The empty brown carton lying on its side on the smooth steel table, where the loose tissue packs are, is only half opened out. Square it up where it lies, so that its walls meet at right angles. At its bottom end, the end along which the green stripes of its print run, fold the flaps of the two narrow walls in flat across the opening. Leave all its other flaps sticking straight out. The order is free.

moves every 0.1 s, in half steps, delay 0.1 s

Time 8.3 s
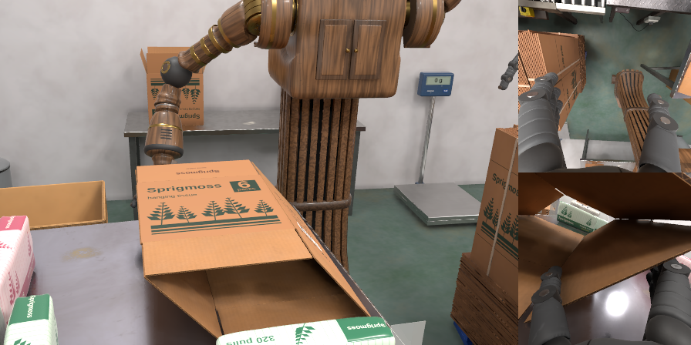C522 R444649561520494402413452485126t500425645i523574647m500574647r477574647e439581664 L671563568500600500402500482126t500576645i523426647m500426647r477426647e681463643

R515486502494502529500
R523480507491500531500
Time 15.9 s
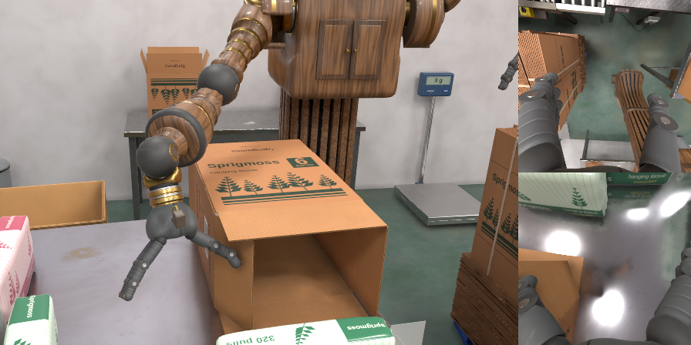C522 R475634448525588460411504454126t500398625i523602629m500602629r477602629e481566553 L671563568500600500402500483126t500576645i523426647m500426647r477426647e681463642

R527512528510484496500
R517508527509480499500
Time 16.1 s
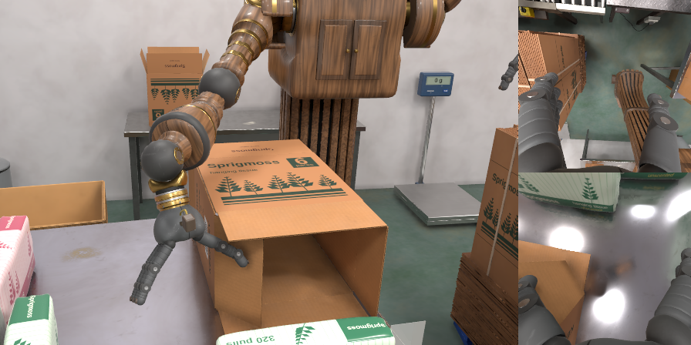C522 R478636451528589464414507450126t500398625i523602629m500602629r477602629e481569554 L671563568500600500402500483126t500576645i523426647m500426647r477426647e681463642

R512506523507478500500
R505500520507478503500
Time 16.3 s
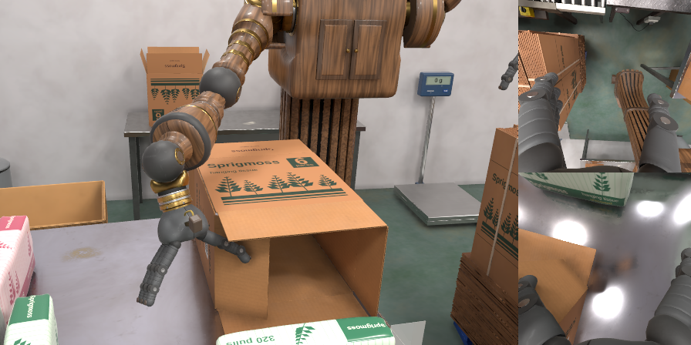C522 R480637454531590469418509443126t500398625i523602629m500602629r477602629e482568554 L671563568500600500402500482126t500576645i523426647m500426647r477426647e681463643

R500496519505478509500
R499494514504478510500
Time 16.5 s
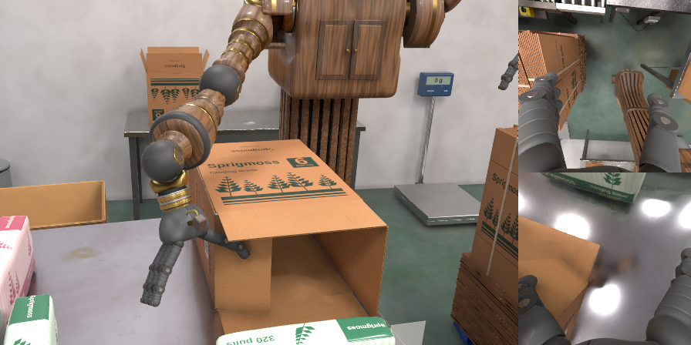C522 R480637456532591474423508437126t500398625i523602629m500602629r477602629e482567553 L671563568500600500402500482126t500576645i523426647m500426647r477426647e681463643

R501492509502480511500
hold
